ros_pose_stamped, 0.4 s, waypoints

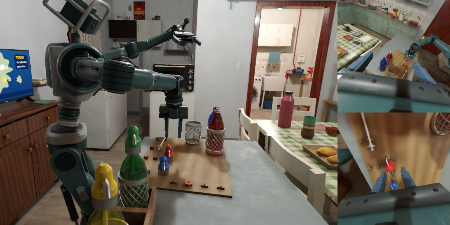R 375 -353 119, 0 0 -100, 91 -41 0, 40. L 595 -9 500, -4 -93 -37, -100 4 0, 110. Base. Camera 37 -1167 421, 35 91 -23, 93 -36 2
right_pose: {position: {x: 0.3752, y: -0.3530, z: 0.1188}, orientation: {x: 0.841, y: 0.541, z: 0.001, w: 0.002}}
right_gripper: {position: 0.0398}
left_pose: {position: {x: 0.5954, y: -0.0087, z: 0.5000}, orientation: {x: 0.575, y: -0.596, z: 0.388, w: 0.405}}
left_gripper: {position: 0.1100}
base: {forward: 0.0000, left: 0.0000, turn_left: 0.000}

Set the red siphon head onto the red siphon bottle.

right_pose: {position: {x: 0.3557, y: -0.3537, z: 0.1070}, orientation: {x: 0.800, y: 0.599, z: -0.002, w: -0.005}}
left_pose: {position: {x: 0.5957, y: -0.0088, z: 0.5000}, orientation: {x: 0.575, y: -0.596, z: 0.388, w: 0.404}}
